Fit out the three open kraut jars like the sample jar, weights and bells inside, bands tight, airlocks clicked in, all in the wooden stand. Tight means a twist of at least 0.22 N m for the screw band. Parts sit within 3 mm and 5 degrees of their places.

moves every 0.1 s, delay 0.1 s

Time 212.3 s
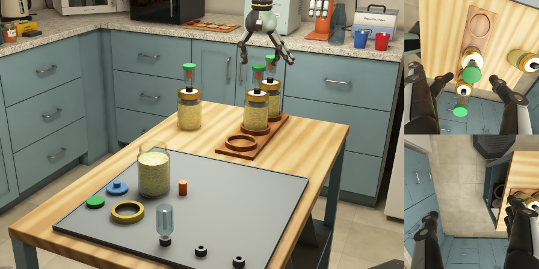C524 R607575693501600500466500406126t500425645i523574647m500574647r477574647e677480706 L542597602501600499404501527080t500549649i523410639m500452650r477410640e577500540

Lt500518497r500507503
Lt500511497i500500499r500500499
Lt500507498
Lt500504498i500496497r500496497
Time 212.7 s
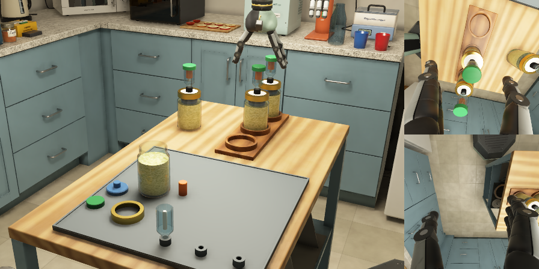C524 R607575693501600500466500406126t500425645i523574647m500574647r477574647e677480706 L542597602501600499404501527126t500571647i523426648m500427647r477426649e577500540

Lt500502499r500496497 B500501499
Lr500496497 B499507496
Li500496497r500496497 B498516492
Li500496497r500496497 B497526486
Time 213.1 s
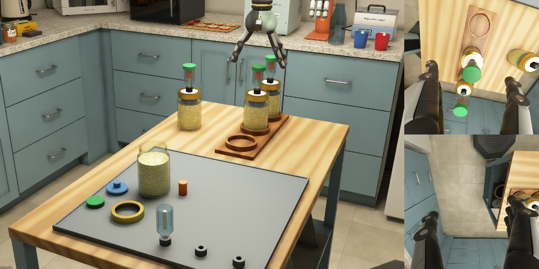C524 R607575693501600499465500406126t500425645i523574647m500574647r477574647e678480705 L542597602501600499404501527126t500575645i523427649m500426647r477428649e577500540

Lr500496497 B496535482
Lr500496497 B495544477
Li500495497r500496497 B495550474
Li500495497r500494497 B494556470
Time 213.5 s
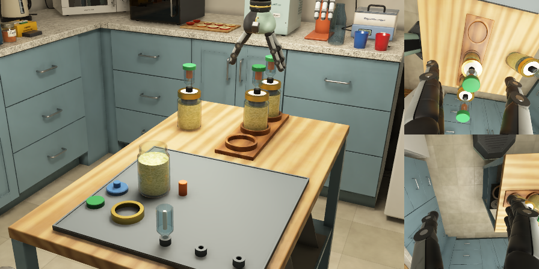C524 R610575681501600500460500409126t500425645i523574647m500574647r477574647e681479692 L540597594501600499406501533126t500576645i523428649m500426647r477429650e571500531

Li500495497r500495497 B494561467
Li500495497r500495497 B494564465
Li500495497r500495497 B493568463
Li500495497r500495497 B493568464
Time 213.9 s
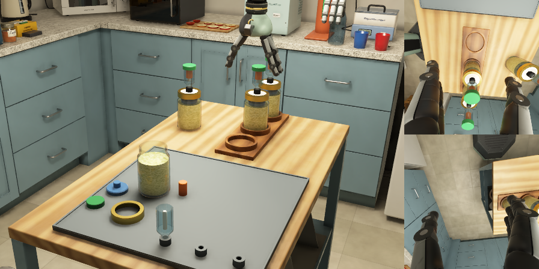C524 R615575664501600499450500413126t500425645i523574647m500574647r477574647e686480667 L536597584501600499410501543126t500576645i523428649m500426647r477429650e561500519

Li500495497r500495497 B493570464
Li500495497r500495497 B494566465
Li500495497r500495497 B494563466
Li500495497r500495497 B494559468
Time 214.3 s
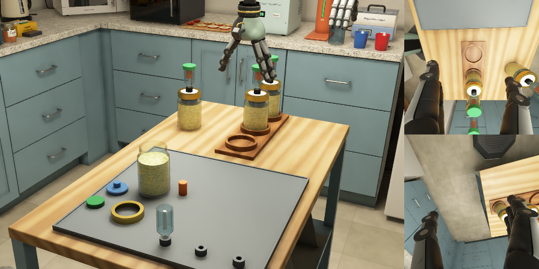C524 R616574642501600500441500419126t500425645i523574647m500574647r477574647e688480639 L529597572501600499415501552126t500576645i523428649m500426647r477430650e547500505

Li500495497r500495497 B494554471
Li500495497r500495497 B495549474
Li500495497r500495497 B496541478
Li500495497r500495497 B496533483
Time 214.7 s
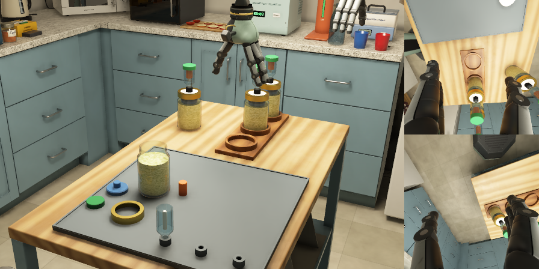C524 R617575627501600500435500424126t500425645i523574647m500574647r477574647e688480616 L524597564501600499420501559126t500576645i523428649m500426647r477430650e536500496

Li500495497r500495497 B497523488
Li500495497r500495497 B498514493
Li500495497r500495497
Li500495497r500495497
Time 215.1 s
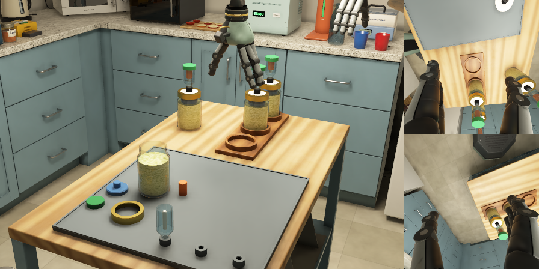C524 R616574620501600500432500426126t500425645i523574647m500574647r477574647e686480606 L521597561501600499421501562126t500576645i523429649m500426647r477430650e530500491

Li500495497r500495497
Li500495497r500495497
Li500495497r500495497
Li500495497r500495497
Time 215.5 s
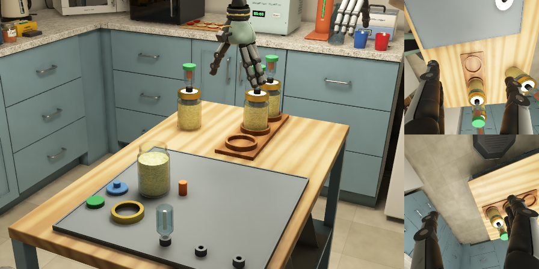C524 R617575622500600499432500426126t500425645i523574647m500574647r477574647e687480606 L522597562501600499421501562126t500576645i523429650m500426647r477430650e530500491

Li500494497r500495497
Li500495497r500495497
Li500494497r500495497
Li500495497r500493496
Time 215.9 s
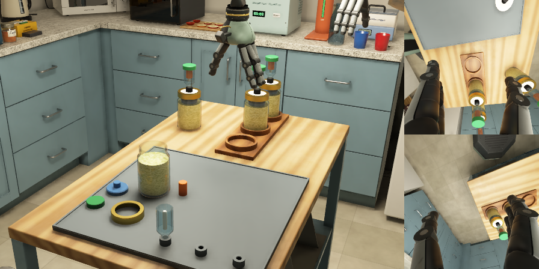C524 R616575621501600499432500426126t500425645i523574647m500574647r477574647e687480606 L522597561501600499421501562126t500576645i523429650m500426647r477431650e530500491

L499499497t500497500i500500497m500502499r500498496
L495499492t500494500i500503497m500506499r500501496
L489499486500499500500t500491500i500507497m500508500r500506497
L481499479500497500500t500490500i500507498m500509500r500506498
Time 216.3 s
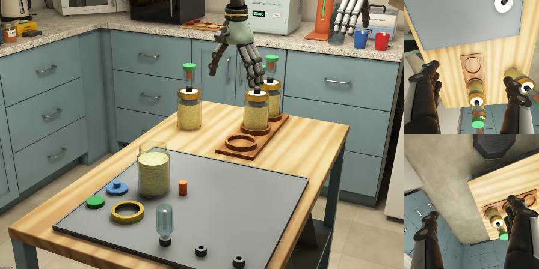C524 R616575621500600499432500426126t500425645i523574647m500574647r477574647e687480606 L520597560501600499421501562122t500571645i523432648m500431647r477433648e529500490

L474500472500497500500t500490500i500508499m500510500r500508499
L468500464501496500500t500492500i500509500m500511500r500509500
L464499460501496500500t500493500i500510500m500510500r500510500
L463499459500496500500t500494500i500504500m500505500r500504500
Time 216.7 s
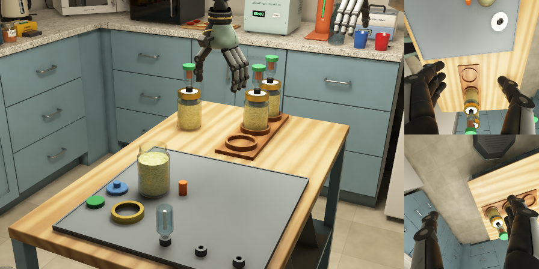C524 R616575621500600499432500426126t500425645i523574647m500574647r477574647e687480606 L508597547501600499418501557099t500560646i523443647m500444647r477442647e524500480

L463500459500496500500t500494500i500504500m500504500r500504500
L463502459500495500500t500503500i500501500m500501500r500501500e492502475
L463505460500495501500t500504499i500499500r500499500e494502478
L463510461500496501500t500500499i500502500m500501500r500502500
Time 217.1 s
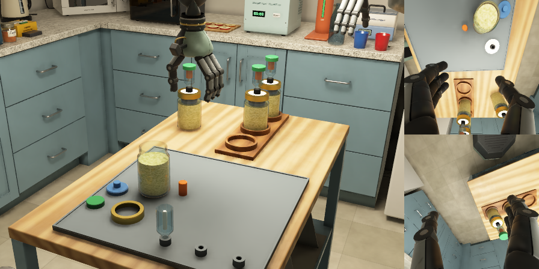C524 R616575621500600499432500426126t500425645i523574647m500574647r477574647e687480606 L491598530501600500414501552092t500557646i523447647m500448647r477447647e519501466

L464516461500496500500t500495499
L466522463500495500500t500495500i500501500r500501500e492521485
L471527467500496501500t500499500e492525488
L480530476500497501500t500499500e493527494
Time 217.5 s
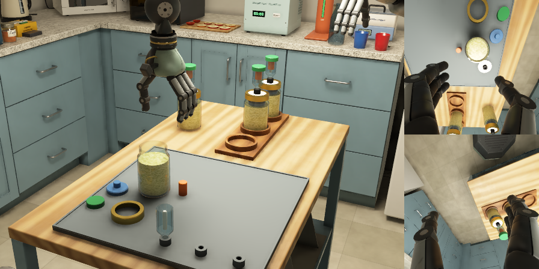C524 R616575621501600499432500426126t500425645i523574647m500574647r477574647e687480606 L476606514501600500411501546088t500555645i523448647m500448647r477448647e516506457

L487529484500497500500t500497500i500502500m500502500r500501500e495525498
L495522493t500499500i500499500m500501500r500499500e497519502
L499515498500499501500t500499500i500500499r500500499
L502507500t500495500i500502500m500502500r500502500
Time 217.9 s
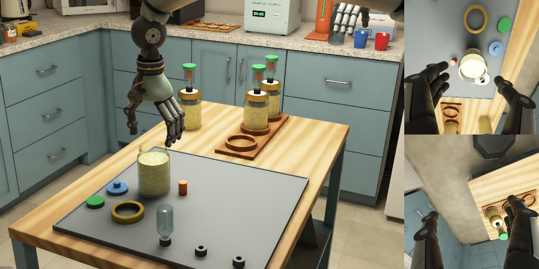C524 R616575621501600500432500426126t500425645i523574647m500574647r477574647e687479606 L471617508501600500410501543086t500554645i523448647m500449647r477448647e514515454

Lt500499500i500501500m500499500r500501500
Lm500499500
hold
hold
L501499499
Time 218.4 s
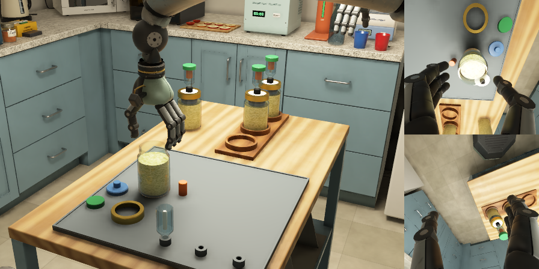C524 R616575621501600499432500426126t500425645i523574647m500574647r477574647e687479606 L471619509500600500410500543085t500552645i523449647m500449647r477449647e514517454

hold
L502499500
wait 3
L500502500
L499506500
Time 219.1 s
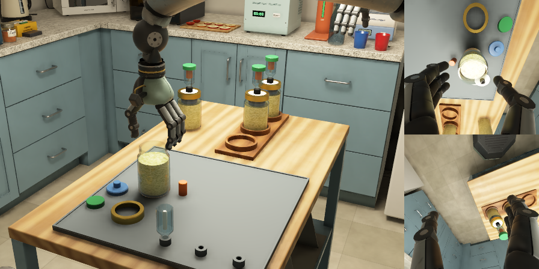C524 R616575621501600499432500426126t500425645i523574647m500574647r477574647e687479606 L471619509500600500410500543085t500552645i523449647m500449647r477449647e514517454

L499511500
L500513499t500499500i500502500m500502500r500502500
L501514499t500496500i500505500m500505500r500505500
L501511499
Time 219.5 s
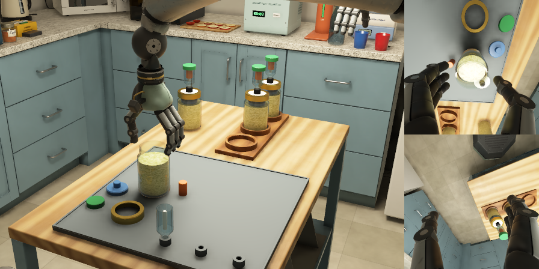C524 R616575621501600499432500426126t500425645i523574647m500574647r477574647e687479606 L470623509500600500410501543085t500552645i523449647m500449647r477449647e513519456

L502507500t500496500i500505500m500505500r500505500e500511504
L502504500i500505500m500505500r500505500e500511503
L501501499t500498500i500505500m500505500r500505500
Lt500497500i500505500m500505500r500505500
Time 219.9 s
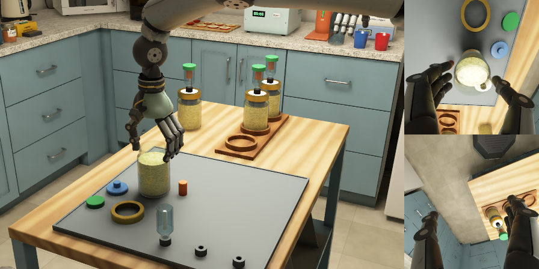C524 R616575621501600499432500426126t500425645i523574647m500574647r477574647e687480606 L471627509500600500410501543076t500549645i523455647m500454647r477454647e513523456

Lt500497500i500505500m500505500r500505500
Lt500496500i500505500m500505500r500505500
Lt500496500i500505500m500505500r500505500
Lt500495500i500505500m500501500r500505500
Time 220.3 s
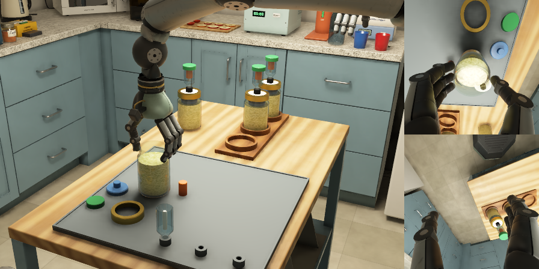C524 R616575621501600499432500426126t500425645i523574647m500574647r477574647e687480606 L470627509500600500410500543067t500546645i523461647m500461647r477461647e513523456

Lt500495500i500505500m500499500r500505500
Lt500495500i500505500r500505500
Lt500501500i500505500r500505500
Li500505500r500505500
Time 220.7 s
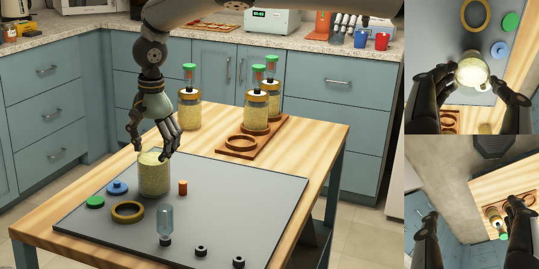C524 R616575621501600499432500426126t500425645i523574647m500574647r477574647e687480606 L470627509500600500410500543064t500542645i523467647m500460647r477466647e513523456

Lt500499500i500501500r500501500
Lt500489498i500504499m500505499r500503499
Lt500479496i500508498m500510499r500507498
Lt500473494i500512497m500513498r500512497
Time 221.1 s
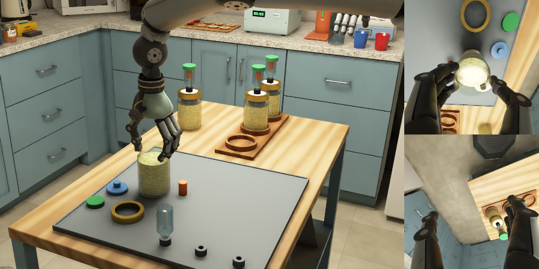C524 R616575621501600499432500426126t500425645i523574647m500574647r477574647e687480606 L470627509500600500410500543062t500541645i523468647m500461646r477468647e513523456

L502498499t500475495i500512497
L502493499t500475494i500514497m500514498r500513497
L502487500
L506478505
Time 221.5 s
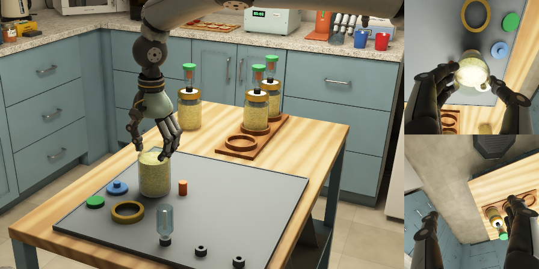C524 R616575621501600499432500426126t500425645i523574647m500574647r477574647e687480606 L471626509500600499410501543060t500539644i523469647m500461646r477469646e513523456

L512474512
L520474522500499500500
L528479531
L533487537500499500500
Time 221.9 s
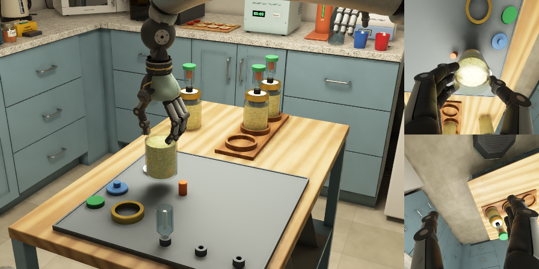C524 R616574621501600500432500426126t500425645i523574647m500574647r477574647e687480606 L476617516500600500409500542060t500539644i523469647m500461646r477469646e514519456

L535495537
L536497538500499500500
L535497537e507501530
L536497538500499500500e509501533
